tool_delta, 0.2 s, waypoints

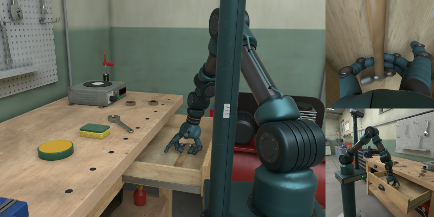R 103 556 1217, -20 98 6, -94 -21 28, 19, tips 0 -21 128, 35 78 145, 12 16 131, -12 16 131, -35 77 145. Camera 562, 0 28 96, 100 -1 0

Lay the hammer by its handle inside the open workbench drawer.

R500500499500500500502t500499499i500501499m500500499r500501500l500501500
